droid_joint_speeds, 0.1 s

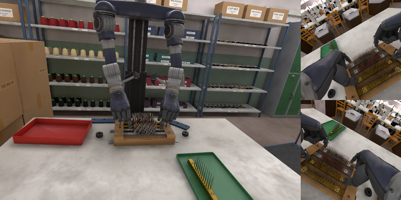R joints -39 18 36 88 5 -66 0, 529 -68 84, -3 26 -96, 100 10 0, 37, tips 15 11 125, 15 83 125, 6 44 74, -10 40 66, -21 39 60. L joints 23 18 -42 88 14 -62 21, 528 72 83, -2 -26 -97, -100 8 0, 37, tips 15 -11 124, 15 -83 125, 7 -43 74, -10 -41 66, -21 -39 60. Torso joints 710. Base. Camera 1179 -99 417, -93 17 -33, 15 99 8

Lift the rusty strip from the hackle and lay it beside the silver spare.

[0.01, 0.00, 0.00, -0.01, 0.01, 0.01, -0.01, 0.62, 0.000, 0.014, 0.000, 0.000, -0.019, 0.000, 0.000, 0.000, 0.000, 0.000, 0.000, 0.000, 0.000, 0.000, 0.000, 0.01, -0.02, 0.00, 0.00, 0.00, 0.01, -0.01, 0.63, 0.000, -0.015, 0.000, 0.001, 0.022, 0.000, 0.000, 0.000, 0.000, 0.000, 0.000, 0.000, 0.000, 0.000, 0.000, 0.000, 0.000, 0.000, 0.00]
